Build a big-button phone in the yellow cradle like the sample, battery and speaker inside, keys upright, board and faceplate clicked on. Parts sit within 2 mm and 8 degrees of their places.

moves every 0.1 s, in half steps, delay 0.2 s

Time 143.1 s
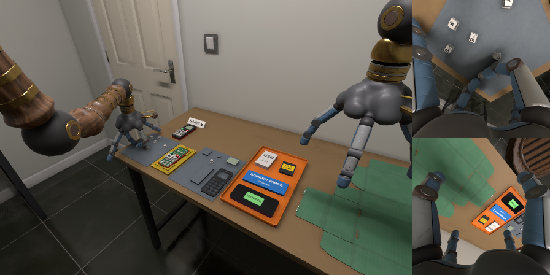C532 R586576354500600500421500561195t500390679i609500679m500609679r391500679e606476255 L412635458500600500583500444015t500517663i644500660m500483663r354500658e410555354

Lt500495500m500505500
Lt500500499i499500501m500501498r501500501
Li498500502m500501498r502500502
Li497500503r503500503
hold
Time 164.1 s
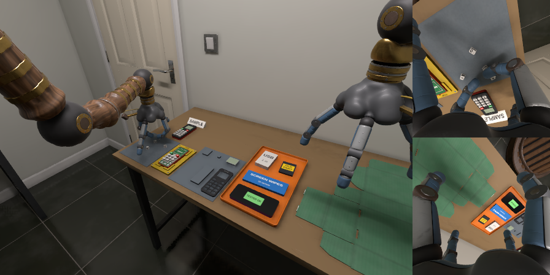C532 R586576354500600500421500561195t500390679i609500679m500609679r391500679e606476255 L433628466500600500403500522017t500518663i646500658m500482663r354500658e416552362

hold
hold
hold
hold
hold
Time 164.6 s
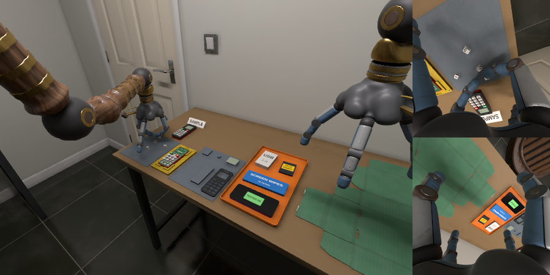C532 R586576354500600500421500562195t500390679i609500679m500609679r391500679e606476255 L432628468500600500402500521017t500518663i646500658m500482663r354500657e416551364

L497514493
L496530488
L495532489
L497524493
L498514499
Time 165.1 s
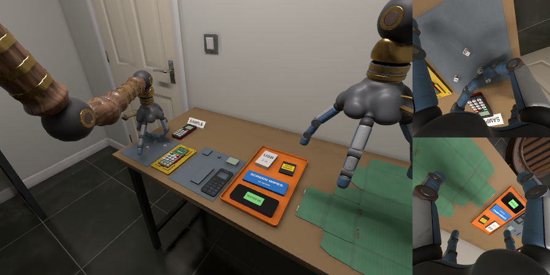C532 R586576354500600500421500561195t500390679i609500679m500609679r391500679e606476255 L431631467500600500402500521017t500518663i646500658m500482663r354500657e416551364

L498504499
hold
L500498497500502500500t500498500m500503500
Lt500495500m500505500
Lm500505500
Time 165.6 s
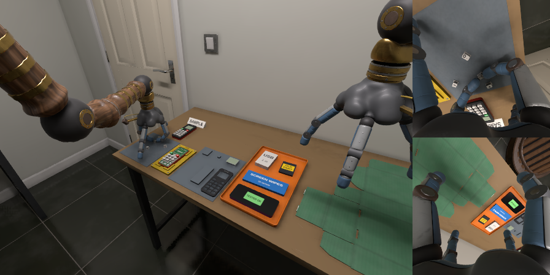C532 R586576354500600500421500561195t500390679i609500679m500609679r391500679e606476255 L431635466500600500402500521017t500518663i646500658m500482663r354500657e416551363

Lt500495500m500506499
Lt500495500m500506499
Lt500500499m500501499
Li498500502r502500502
Li497500503r503500502
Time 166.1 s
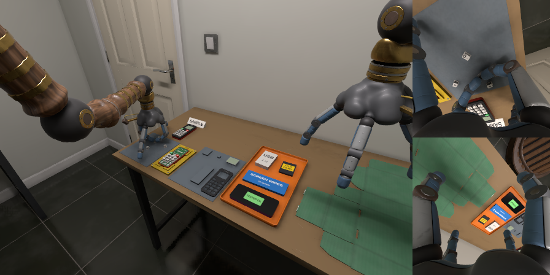C532 R586576354500600500421500561195t500390679i609500679m500609679r391500679e606476255 L431634466500600500402500522006t500513664i646500658m500487664r354500657e416551363

hold
Lt500499500i497500502r502500501
Li499500501r501500501
L498494499i499500501
L498476499
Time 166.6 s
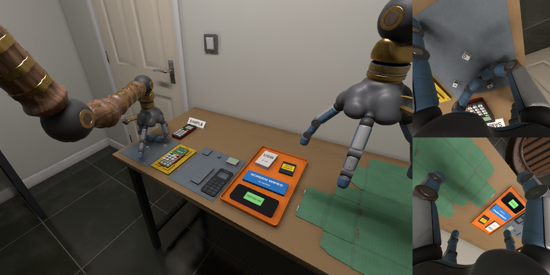C532 R586576354500600500421500561195t500390679i609500679m500609679r391500679e606476255 L431635466500600500402500522007t500514662i643500660m500487663r357500660e416551363

L502456494i500500499r501500501
L514458473504506501500i501500499
L529472445509514501500i501500499
L544488418513518502500i499500501
L552496402516522502500
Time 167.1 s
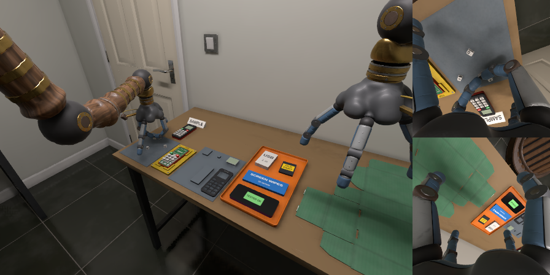C532 R586576354500600500421500561195t500390679i609500679m500609679r391500679e606476255 L432628465500600501402500522007t500513663i641500661m500487663r358500661e415553360

L557500396516524502500i499500501
L559502397515526503500
L557502398515526503500
L554504403515522503500t500499499
L544510421512518504500
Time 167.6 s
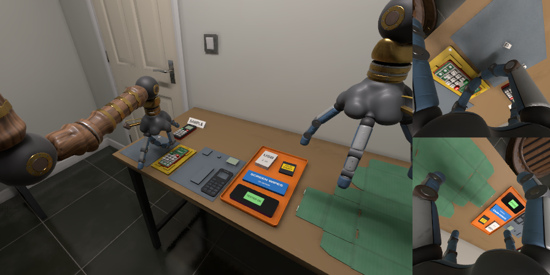C532 R586576354500600500421500562195t500390679i609500679m500609679r391500679e606476255 L447626439499599516410492542007t500513663i642500661m500487663r358500661e405559332

L529514445508514503500
L514514470
L503510490
hold
hold
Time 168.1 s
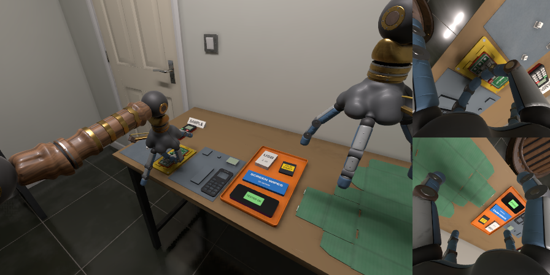C532 R586576354500600500421500562195t500390679i609500679m500609679r391500679e606476256 L458628421498597526417484554007t500513663i642500661m500487663r358500661e397559319

hold
hold
L497502500
L497506500
L497506500
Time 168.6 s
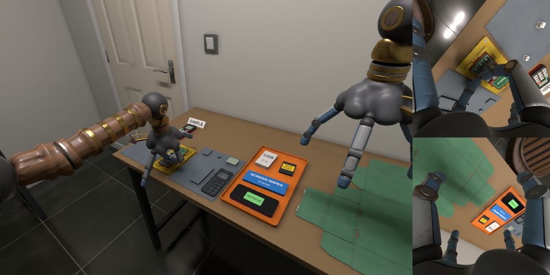C532 R586576354500600500421500561195t500390679i609500679m500609679r391500679e606476256 L457629421499597526417484554007t500513663i642500661m500487663r358500661e397559319

L497504500
hold
L498500499
L498500496
L497500493
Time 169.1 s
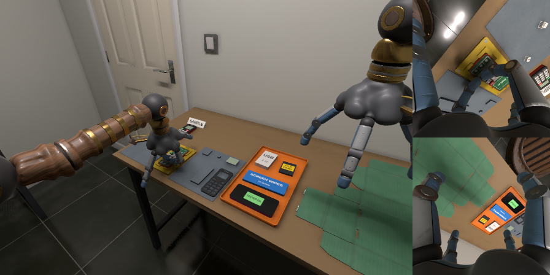C532 R586576354500600500421500562195t500390679i609500679m500609679r391500679e606476256 L457630421499597525417485554007t500513663i642500661m500487663r358500661e397559319

hold
L498500499m500501500
Lm500501500
L498500499t500501500m500499500
Lt500502500
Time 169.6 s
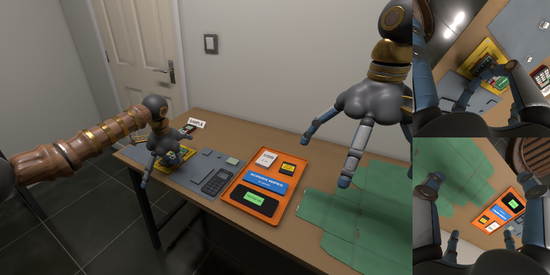C532 R586576354500600500421500561195t500390679i609500679m500609679r391500679e606476256 L457630421499597526417484554007t500513662i642500661m500487663r358500661e397559318

Lt500503500m500497499
Lt500503500i502500498m500496500r498500498
Li503500497r497500497
Li503500497r497500497
Li503500498r497500498
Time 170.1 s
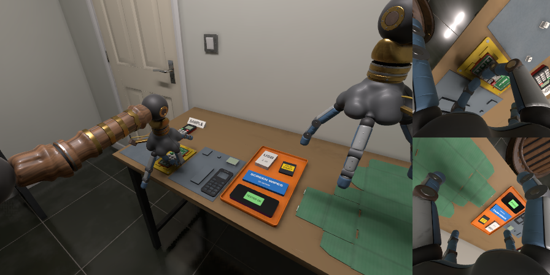C532 R586576354500600500421500561195t500390679i609500679m500609679r391500679e606476256 L458630420499597525417484554013t500516662i642500661m500484663r358500660e397559318

hold
Li501500499
hold
hold
L489486522497500500500t500501501m500499500
L479474547494498498500
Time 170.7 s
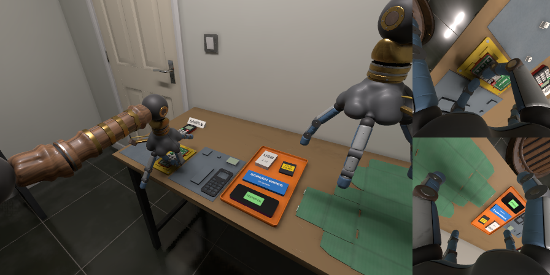C532 R586576354500600500421500561195t500390679i609500679m500609679r391500679e606476256 L458630420499597525417485554015t500517662i645500658m500483663r354500658e397559318

L466480582490496497500t500501500
L457494609487494498500
L450500622484492498500
L449500623484492498500
L450498622484492498500
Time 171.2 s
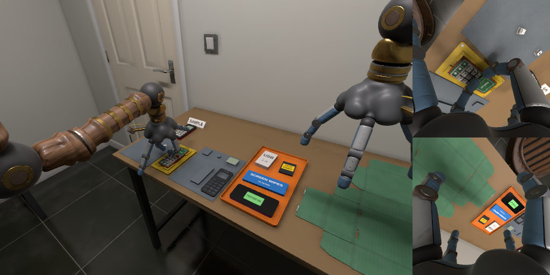C532 R586576354500600500421500562195t500390679i609500679m500609679r391500679e606476256 L452627433499598520416488553016t500518663i646500657m500482663r354500658e405559331

L451498617486494500500
L456496606488494499500
L462496588490494500500
L477498553494496501500
L489498519
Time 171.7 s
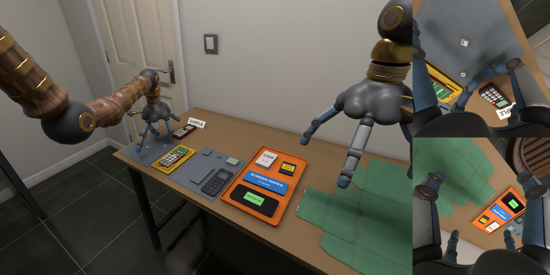C532 R586576354500600500421500562195t500390679i609500679m500609679r391500679e606476255 L439628469500600503412499548017t500518663i646500657m500482663r354500658e418551365

hold
hold
hold
L500500500
L498502499
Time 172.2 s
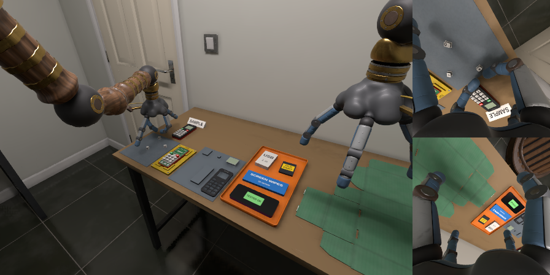C532 R586576354500600500421500561195t500390679i609500679m500609679r391500679e606476255 L435627476500600500412500547017t500518663i646500657m500482663r354500658e419547373

L496516495
L494530488
L495532489
L497524493
L498512496
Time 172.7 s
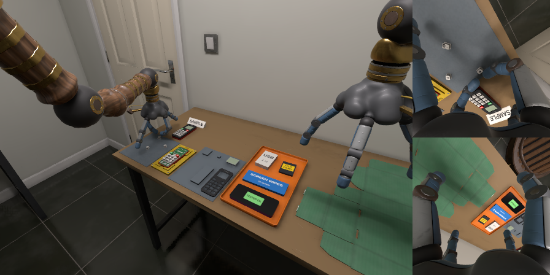C532 R586576354500600500421500561195t500390679i609500679m500609679r391500679e606476255 L435631475500600500412500547017t500518663i646500657m500482663r354500658e419547373

hold
hold
Lt500497500m500503500
Lt500495500m500505500
Lm500505500
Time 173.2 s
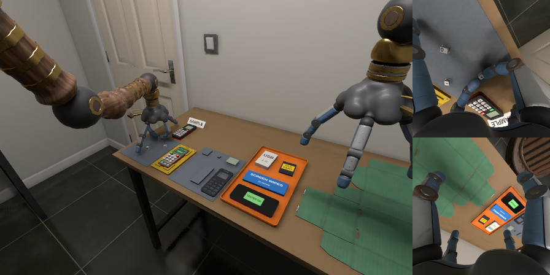C532 R586576354500600500421500561195t500390679i609500679m500609679r391500679e606476255 L435635474500600500412500547017t500518663i646500657m500482663r354500658e419547372

Lt500495500m500506499
Lt500495500m500506499
Lt500500499m500501499
Li498500502r501500501
Li497500503r502500501
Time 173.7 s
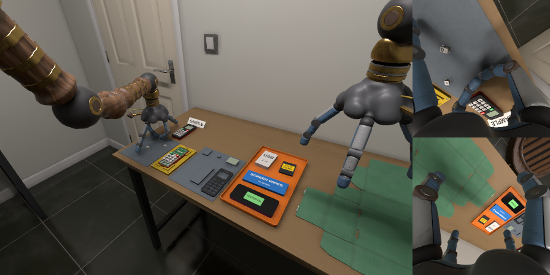C532 R586576354500600500421500561195t500390679i609500679m500609679r391500679e606476255 L435634474500600500412500547006t500512664i646500657m500487664r354500658e419547372

Li497500503r502500502
Lt500499500i497500502
Lr502500502
L498494499r501500501
L498474499
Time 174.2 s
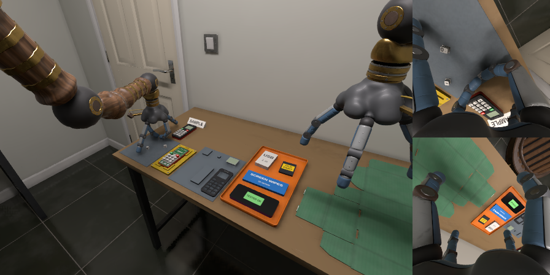C532 R586576354500600500421500561195t500390679i609500679m500609679r391500679e606476255 L435635474500600500412500547007t500513663i642500661m500487663r356500659e419547372

L500456493
L509458467504502501500
L515472437510504500500
L522488407513506499500
L526496388514508500500
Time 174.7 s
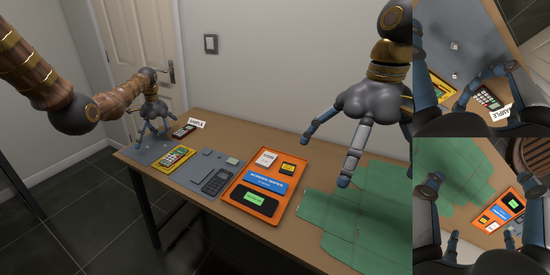C532 R586576354500600500421500562195t500390679i609500679m500609679r391500679e606476255 L436628472500600502412499547007t500513663i641500661m500487663r357500660e418549368

L527502382516508502500
L529504383516508502500
L529504383514508500500t500499499
L528504388513508502500
L520510409512506501500
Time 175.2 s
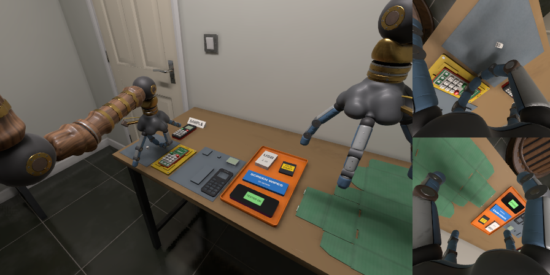C532 R586576354500600500421500562195t500390679i609500679m500609679r391500679e606476255 L444626441499598518416489553007t500513663i641500661m500487663r357500660e406559335

L515516434507504500500
L507514466503502500500i500500501
L503510490
hold
Li501500499
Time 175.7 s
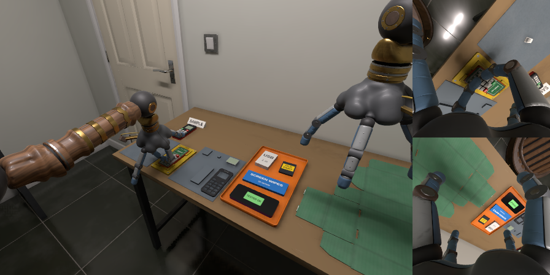C532 R586576354500600500421500562195t500390679i609500679m500609679r391500679e606476256 L448628423499597526418484555007t500513663i643500661m500487663r357500660e395558316

hold
hold
L497502498
L496506499500498500500
L497506500
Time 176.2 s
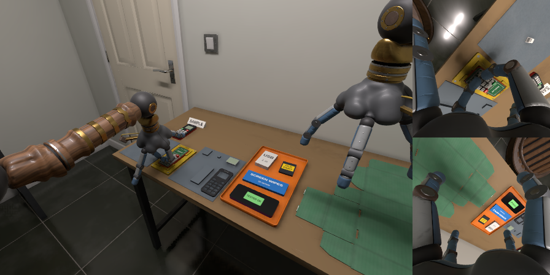C532 R586576354500600500421500561195t500390679i609500679m500609679r391500679e606476256 L448629423499597526418485555007t500513663i641500662m500487663r357500660e395558316

L500504500
L498502499
hold
L498500496
L499500494
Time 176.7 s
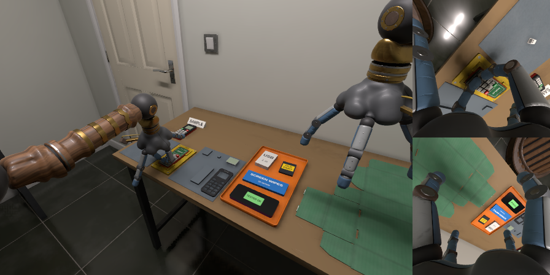C532 R586576354500600500421500561195t500390679i609500679m500609679r391500679e606476256 L448630423499597526417484554007t500513663i641500662m500487663r357500660e395559316

hold
L498500499i502500498
Li501500499
Lt500501500i501500500m500499500
Lt500502500m500498500
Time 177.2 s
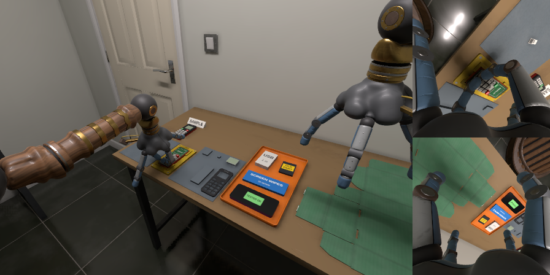C532 R586576354500600500421500561195t500390679i609500679m500609679r391500679e606476256 L448630423499597526417484554007t500513663i640500663m500487663r357500660e395558315

Lt500503500m500497500
Lt500503500i503500498m500497500r499500499
Li504500497r498500498
Li504500497
Lr497500497
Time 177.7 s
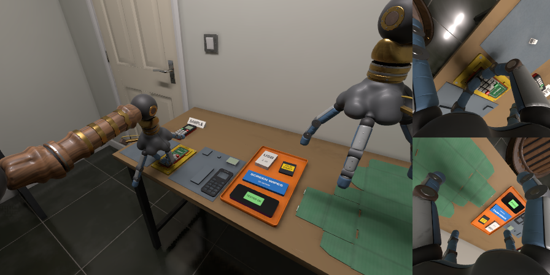C532 R586576354500600500421500562195t500390679i609500679m500609679r391500679e606476256 L448630423499597526417484554013t500516663i642500661m500484663r357500660e395558315

Li501500499r496500496
hold
Li502500498r495500496
Lr497500497
L496498502501496498500t500501500m500498500r497500497
L489486509499480494500i503500497r499500499
L482474519495462489500t500501500
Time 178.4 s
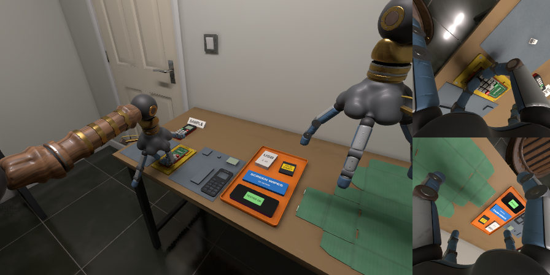C532 R586576354500600500421500562195t500390679i609500679m500609679r391500679e606476256 L448630423499597526417484554014t500517663i644500660m500483663r355500658e395558315

L472480532492440484500
L465494542491422481500
L462500547490416483500
L462502544490414483500
L462500544490414486500
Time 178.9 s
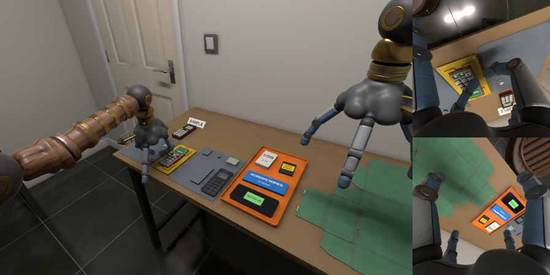C532 R586576354500600500421500562195t500390679i609500679m500609679r391500679e606476256 L443627429499598521401496513017t500518663i643500660m500481663r354500657e399559320

L462498544489414487500
L463498545491414489500
L463500545490412490500
L463500545490412493500
L463500545491416496500
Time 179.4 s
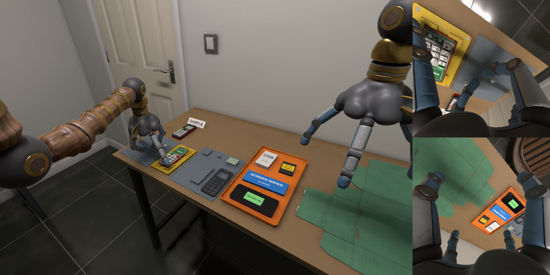C532 R586576354500600500421500561195t500390679i609500679m500609679r391500679e606476255 L432627442500600509430506429017t500518663i643500660m500481663r354500657e405559333

L465500539491422496500
L470498532492434497500
L482498519496460499500
L493498507499484502500
hold
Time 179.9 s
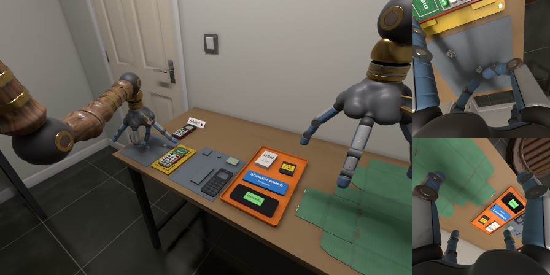C532 R586576354500600500421500561195t500390679i609500679m500609679r391500679e606476255 L424628453500600500494500400017t500518663i643500660m500481663r354500657e409556348

hold
hold
hold
L504516498501494498500
L508532499501488498500
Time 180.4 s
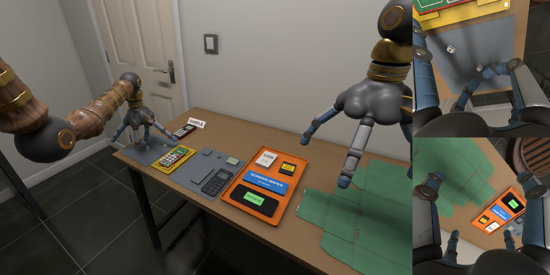C532 R586576354500600500421500562195t500390679i609500679m500609679r391500679e606476255 L423628453500600500497500400017t500518663i643500660m500481663r354500657e409556350

L508532499500490500500
L503524500
L500512497500498500500
L498502499
hold
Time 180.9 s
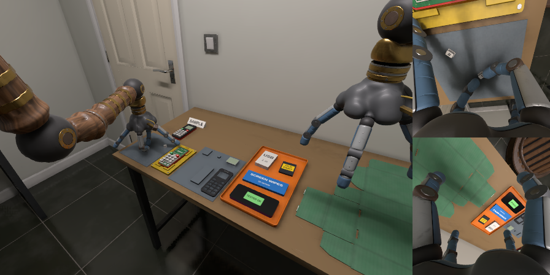C532 R586576354500600500421500561195t500390679i609500679m500609679r391500679e606476255 L425635453500600500504500400017t500518663i643500660m500481663r354500657e410556350

Lt500497500i503500498m500503500
Lt500495500m500505500
hold
Lt500495500m500505500
Lt500495500m500505500
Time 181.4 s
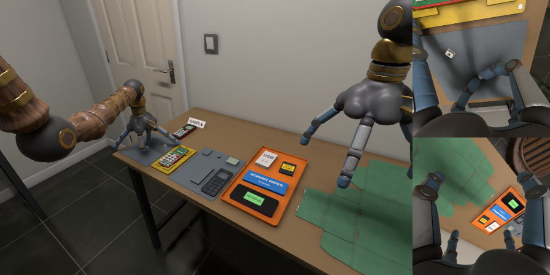C532 R586576354500600500421500561195t500390679i609500679m500609679r391500679e606476255 L425634453500600500504500400010t500514663i645500658m500484663r354500657e410556350

Lt500498500m500502500
Lt500500499i499500501m500502498r502500501
Li497500502r503500503
Li497500503
L498500499t500499499i497500502m500501499r502500502
